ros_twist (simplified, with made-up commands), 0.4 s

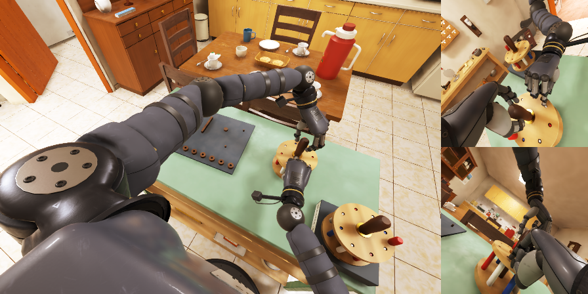R 551 81 93, 70 24 -67, 63 22 74, 0, tips 21 44 80, 17 49 125, 6 44 75, -10 40 66, -23 39 60. L 613 76 159, 0 0 -100, 24 97 0, 35, tips 16 -21 125, 24 -71 125, 6 -72 126, -10 -41 58, -22 -41 53. Base. Head 39 52. Camera 109 47 673, 47 38 -79, 63 -78 0

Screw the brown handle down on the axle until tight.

right_twist: {linear: {x: 0.000, y: 0.000, z: 0.000}, angular: {x: 0.00, y: 0.00, z: 0.00}}
right_gripper: {position: 0.000}
right_thumb: {thumb_x: 0.000, thumb_y: 0.000, thumb_z: 0.000}
right_index: {index_x: 0.000, index_y: -0.005, index_z: -0.003}
right_middle: {middle_x: 0.000, middle_y: 0.000, middle_z: 0.000}
right_ring: {ring_x: 0.000, ring_y: 0.000, ring_z: 0.000}
right_little: {little_x: 0.000, little_y: 0.000, little_z: 0.000}
left_twist: {linear: {x: 0.006, y: 0.003, z: 0.000}, angular: {x: 0.00, y: 0.00, z: 0.38}}
left_gripper: {position: 0.036}
left_thumb: {thumb_x: 0.000, thumb_y: 0.000, thumb_z: 0.000}
left_index: {index_x: 0.000, index_y: 0.000, index_z: 0.000}
left_middle: {middle_x: 0.003, middle_y: 0.002, middle_z: 0.000}
left_ring: {ring_x: 0.000, ring_y: 0.006, ring_z: 0.013}
left_little: {little_x: 0.002, little_y: 0.003, little_z: 0.011}
cmd_vel: {linear: {x: 0.000, y: 0.000}, angular: {z: 0.000}}
head: {pan: 0.00, tilt: 0.00}
